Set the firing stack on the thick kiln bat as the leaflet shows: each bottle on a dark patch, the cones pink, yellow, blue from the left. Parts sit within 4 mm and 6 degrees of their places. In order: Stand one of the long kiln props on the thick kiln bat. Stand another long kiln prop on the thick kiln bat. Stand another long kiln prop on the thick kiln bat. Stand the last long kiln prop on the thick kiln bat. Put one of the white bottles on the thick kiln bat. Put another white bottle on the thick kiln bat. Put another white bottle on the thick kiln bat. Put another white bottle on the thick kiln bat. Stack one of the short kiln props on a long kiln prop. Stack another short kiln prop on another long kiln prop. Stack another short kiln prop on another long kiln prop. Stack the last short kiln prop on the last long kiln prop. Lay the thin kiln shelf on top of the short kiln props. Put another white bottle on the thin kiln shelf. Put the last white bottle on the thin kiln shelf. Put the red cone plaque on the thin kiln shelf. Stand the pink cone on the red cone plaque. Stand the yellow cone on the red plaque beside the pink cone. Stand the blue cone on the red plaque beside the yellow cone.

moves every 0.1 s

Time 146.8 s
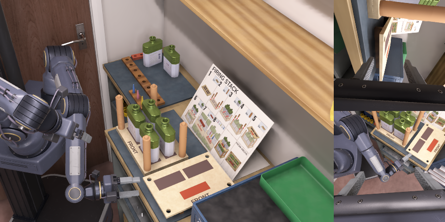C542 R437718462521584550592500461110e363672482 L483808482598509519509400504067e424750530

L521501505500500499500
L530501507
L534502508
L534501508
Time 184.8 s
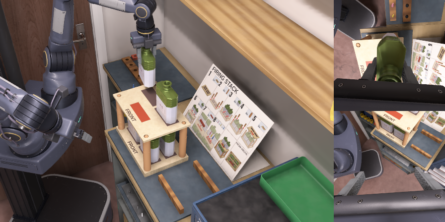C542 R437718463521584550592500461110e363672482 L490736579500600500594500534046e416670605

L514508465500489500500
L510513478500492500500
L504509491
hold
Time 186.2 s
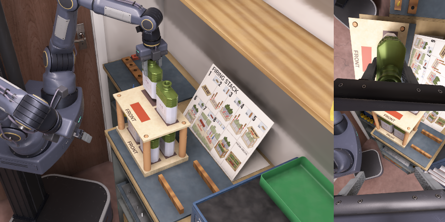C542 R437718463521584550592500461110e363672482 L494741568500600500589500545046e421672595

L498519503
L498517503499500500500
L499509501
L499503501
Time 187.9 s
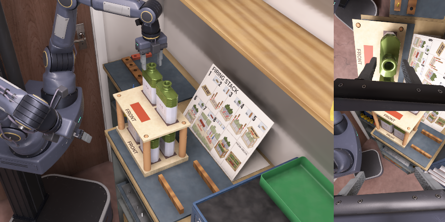C542 R437718463521584550592500461110e363672482 L494731569500600499590500544055e420672597

L493485536500512500500
L492509543500513500500
L492526544500514500503
L492538538500513500500
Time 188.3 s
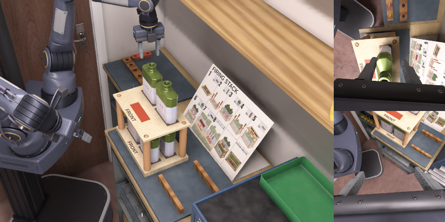C542 R437718463521584550592500462110e363672482 L491732586500600499596500527055e416670609

L493542534500512500500
L492537537501513500500
L491530544501514500500
L490526548500515499500
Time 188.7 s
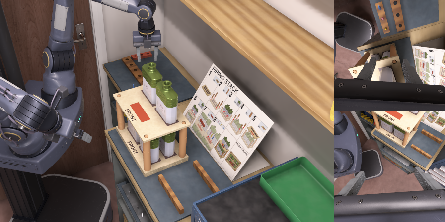C542 R437718463521584550592500462110e363672482 L488749602500600500600500508058e414670618

L490526549500516499500
L491525547500516500500
L491524547500516500500
L490525548500517500500
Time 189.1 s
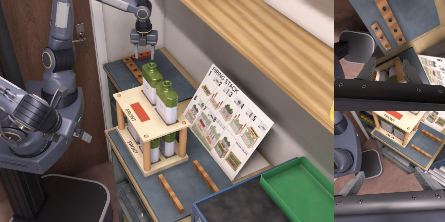C542 R437718463521584550592500462110e363672482 L484760622500600499599500484058e412670625

L490525548501517500500
L491525547501516499500
L490525548500516499500
L490525547500516500500
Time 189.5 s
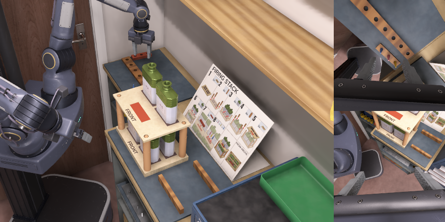C542 R437718463521584550592500461110e363672482 L481771643500600499592499460058e415672628

L490526548501516500500
L491524546501516500500
L490525548501517500500
L490525549500517499500
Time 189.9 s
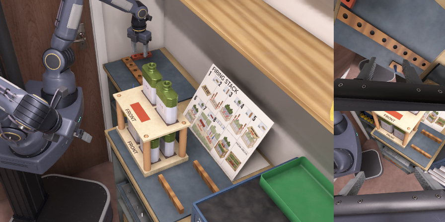C542 R437718463521584550592500461110e363672482 L477783664500600499579500439058e424676631

L491525547500516499500
L490525548501516500500
L491524547501516500500
L490525548501517499500
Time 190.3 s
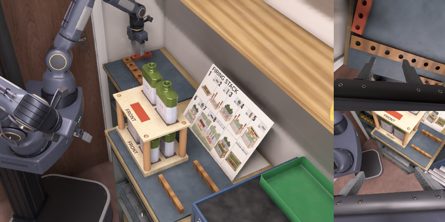C542 R437718463521584550592500461110e363672482 L473794684500600499563500422058e434684640

L490526548500517499500
L491525546500516500500
L491525543501515500500
L493525532501511499500
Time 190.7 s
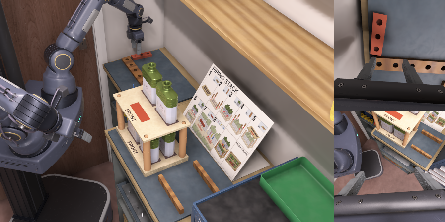C542 R437718463521584550592500462110e363672482 L470805704500600499542499409058e439696653

L495523520501507499500
L498512508
L499503502
hold
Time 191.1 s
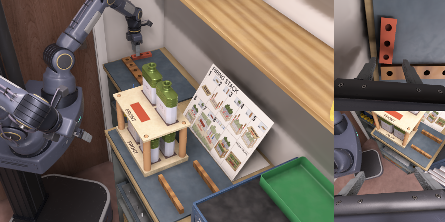C542 R437718463521584550592500461110e363672482 L469812709500600500536499407058e441701658

L499499499500500500500
L500499498500500500494
L507499491
L516498483
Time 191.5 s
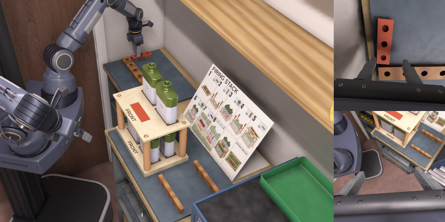C542 R437718463521584550592500461110e363672482 L471812707500600500536499407053e441701657

L527498478
L530498482500500500494
L515498505
L496498530
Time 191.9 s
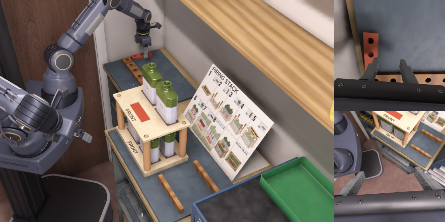C542 R437718463521584550592500462110e363672482 L480811705500600500536500407046e445702654

L487498535500500500500
L488499525
L493499513
hold
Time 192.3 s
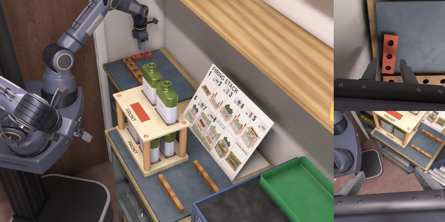C542 R437718463521584550592500461110e363672482 L476811715500600500536500407046e444706660

hold
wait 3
L499499499
L499499498
hold
